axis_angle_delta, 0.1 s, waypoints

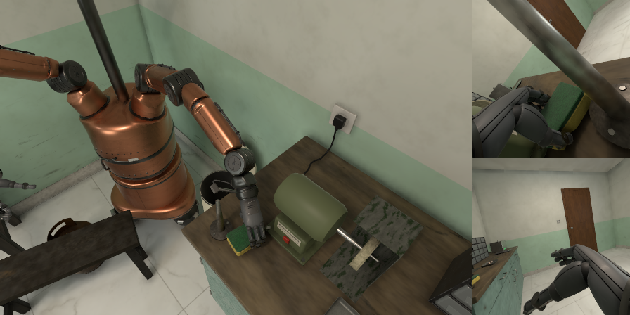R 603 -35 1004, 8 92 -38, 96 3 28, 81, tips 13 -10 103, 18 89 104, 3 90 105, -11 90 102. L 616 581 873, 18 5 -98, -92 -33 -18, 58, tips 13 -4 104, 18 -75 105, 3 -73 105, -10 -70 102. Camera 978 575 1626, -66 -5 -75, -5 100 -2

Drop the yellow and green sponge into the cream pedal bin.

right position: 0.0 0.0 0.0
left position: 0.0 0.0 0.1; gripper: 3.3; thumb: 0.1 -1.8 -0.1; index: 0.0 1.1 0.0; middle: 0.0 0.4 -0.1; ring: 0.0 0.3 0.0
